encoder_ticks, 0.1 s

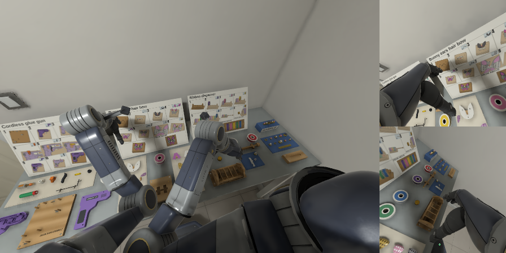R joints -78 64 84 123 -93 -84 49, 354 -237 214, 7 7 -100, 1 -100 -7, 96, tips 15 -12 123, 21 106 124, 4 106 125, -13 107 122, -28 104 102. L joints -28 44 31 104 -22 -97 -4, 555 185 270, 9 -7 -99, -98 -20 -8, 96, tips 15 12 123, 21 -106 124, 4 -106 125, -13 -107 122, -28 -104 102. Torso joints 638. Base. Camera 111 -21 699, 66 -18 -73, -26 -96 0
1161,2777,2999,3444,991,1094,2600,96,15,-12,123,21,106,124,4,106,125,-13,107,122,-28,104,102,1735,2551,2405,3226,1794,939,2007,96,15,12,123,21,-106,124,4,-106,125,-13,-107,122,-28,-104,102,638,0,0,2048

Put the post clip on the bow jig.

1165,2784,2991,3446,983,1093,2593,96,15,-12,123,21,106,124,4,106,125,-13,107,122,-28,104,102,1736,2558,2402,3227,1791,933,2006,96,15,12,123,21,-106,124,4,-106,125,-13,-107,122,-28,-104,102,625,0,0,2048
